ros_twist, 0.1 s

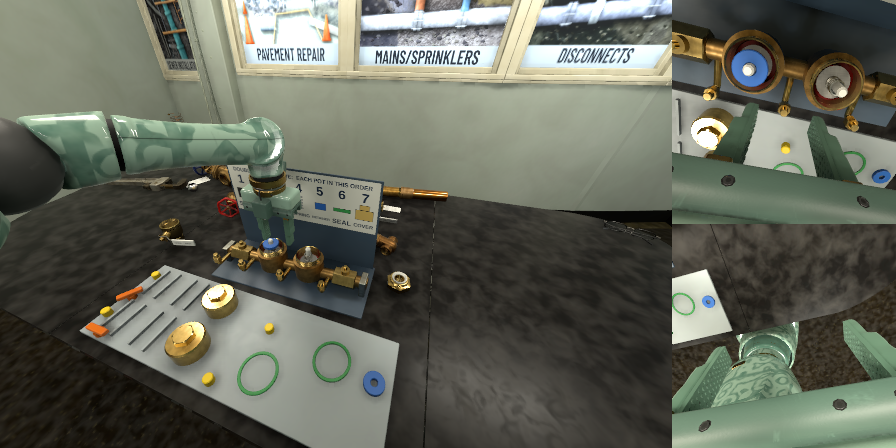R 339 -285 408, 0 -1 -100, -25 -97 0, 110. L 623 182 158, 0 1 -100, -22 -98 -1, 50. Base. Head 6 36. Camera 216 9 499, 80 8 -59, 10 -100 0

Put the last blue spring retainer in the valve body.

right_twist: {linear: {x: 0.000, y: 0.000, z: 0.000}, angular: {x: 0.00, y: 0.00, z: 0.00}}
right_gripper: {position: 0.110}
left_twist: {linear: {x: -0.165, y: -0.169, z: 0.017}, angular: {x: 0.00, y: 0.00, z: 0.00}}
left_gripper: {position: 0.050}
cmd_vel: {linear: {x: 0.000, y: 0.000}, angular: {z: 0.00}}
head: {pan: 0.00, tilt: 0.00}
